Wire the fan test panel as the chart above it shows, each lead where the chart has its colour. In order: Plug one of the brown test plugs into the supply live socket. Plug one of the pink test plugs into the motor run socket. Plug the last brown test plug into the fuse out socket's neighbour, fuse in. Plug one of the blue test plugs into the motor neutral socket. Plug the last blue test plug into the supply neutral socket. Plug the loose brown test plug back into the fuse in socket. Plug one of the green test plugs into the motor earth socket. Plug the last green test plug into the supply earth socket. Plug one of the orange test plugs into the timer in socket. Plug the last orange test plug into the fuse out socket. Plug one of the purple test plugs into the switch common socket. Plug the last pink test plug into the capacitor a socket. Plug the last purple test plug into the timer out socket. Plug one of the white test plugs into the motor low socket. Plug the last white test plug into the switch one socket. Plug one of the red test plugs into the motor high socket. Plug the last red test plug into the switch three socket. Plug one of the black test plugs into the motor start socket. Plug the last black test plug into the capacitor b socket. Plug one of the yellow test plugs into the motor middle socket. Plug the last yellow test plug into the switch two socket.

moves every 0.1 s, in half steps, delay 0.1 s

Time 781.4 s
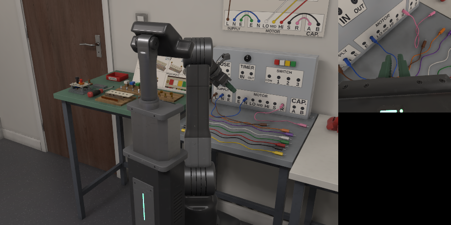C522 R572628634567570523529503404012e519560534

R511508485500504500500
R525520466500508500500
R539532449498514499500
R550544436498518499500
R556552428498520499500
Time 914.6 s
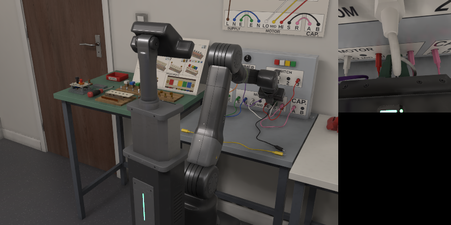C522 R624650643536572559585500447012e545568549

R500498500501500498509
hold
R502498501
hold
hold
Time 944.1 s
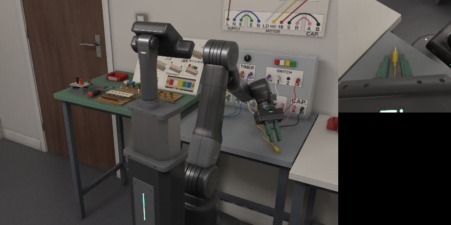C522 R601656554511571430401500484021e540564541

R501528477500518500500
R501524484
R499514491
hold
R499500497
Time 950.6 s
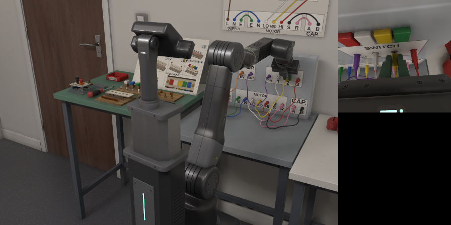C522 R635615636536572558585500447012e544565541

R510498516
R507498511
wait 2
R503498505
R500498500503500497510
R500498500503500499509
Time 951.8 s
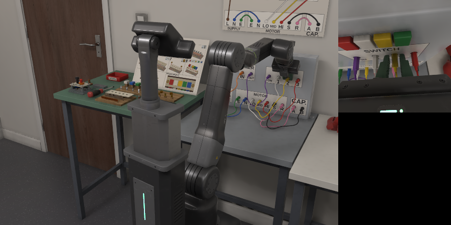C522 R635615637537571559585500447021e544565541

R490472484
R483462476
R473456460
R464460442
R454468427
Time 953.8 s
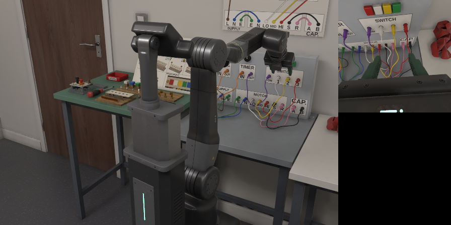C522 R618600609537571559585500447060e524557515

hold
hold
hold
hold
hold
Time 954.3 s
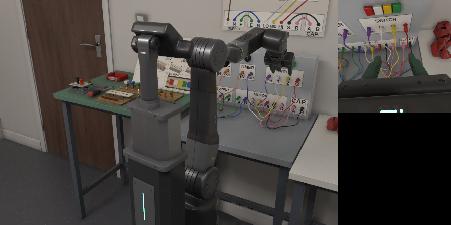C522 R618600609537571559585500447060e524557515

done
